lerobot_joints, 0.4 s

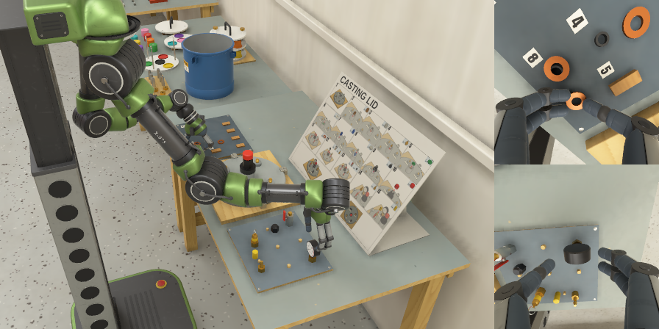R joints 29 27 68 37 -113 69, 562 -418 928, 0 0 -100, 2 -100 0, 63, tips 0 -41 145, 12 40 147, -12 40 146. L joints 20 -17 105 40 -69 110, 394 260 834, 4 -3 -100, 76 -65 5, 16, tips 0 16 129, 12 -16 130, -12 -17 130. Torso joints 733. Base. Camera -10 -1317 1987, 29 74 -60, 93 -36 1
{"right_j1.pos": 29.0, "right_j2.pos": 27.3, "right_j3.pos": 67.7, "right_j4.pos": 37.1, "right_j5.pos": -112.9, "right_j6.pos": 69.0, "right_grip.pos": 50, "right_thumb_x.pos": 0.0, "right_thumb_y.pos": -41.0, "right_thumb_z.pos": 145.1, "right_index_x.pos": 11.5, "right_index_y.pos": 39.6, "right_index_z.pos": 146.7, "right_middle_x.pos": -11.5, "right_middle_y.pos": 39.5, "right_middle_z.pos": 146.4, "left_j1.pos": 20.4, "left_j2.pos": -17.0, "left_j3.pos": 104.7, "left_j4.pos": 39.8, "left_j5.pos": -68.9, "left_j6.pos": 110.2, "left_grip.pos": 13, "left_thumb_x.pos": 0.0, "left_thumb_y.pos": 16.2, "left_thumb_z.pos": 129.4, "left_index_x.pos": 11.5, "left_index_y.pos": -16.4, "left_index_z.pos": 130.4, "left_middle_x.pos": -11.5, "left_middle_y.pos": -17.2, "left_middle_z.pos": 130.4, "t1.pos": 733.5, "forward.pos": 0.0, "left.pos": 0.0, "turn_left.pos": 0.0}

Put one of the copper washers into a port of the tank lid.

{"right_j1.pos": 29.0, "right_j2.pos": 27.4, "right_j3.pos": 67.7, "right_j4.pos": 37.0, "right_j5.pos": -112.8, "right_j6.pos": 69.0, "right_grip.pos": 50, "right_thumb_x.pos": 0.0, "right_thumb_y.pos": -41.3, "right_thumb_z.pos": 145.2, "right_index_x.pos": 11.5, "right_index_y.pos": 39.9, "right_index_z.pos": 146.7, "right_middle_x.pos": -11.5, "right_middle_y.pos": 39.9, "right_middle_z.pos": 146.5, "left_j1.pos": 11.2, "left_j2.pos": -15.8, "left_j3.pos": 112.0, "left_j4.pos": 38.3, "left_j5.pos": -76.3, "left_j6.pos": 114.8, "left_grip.pos": 1, "left_thumb_x.pos": 0.0, "left_thumb_y.pos": 13.3, "left_thumb_z.pos": 127.9, "left_index_x.pos": 11.5, "left_index_y.pos": -14.2, "left_index_z.pos": 129.1, "left_middle_x.pos": -11.5, "left_middle_y.pos": -14.0, "left_middle_z.pos": 129.2, "t1.pos": 733.5, "forward.pos": 0.1, "left.pos": 0.0, "turn_left.pos": 0.0}
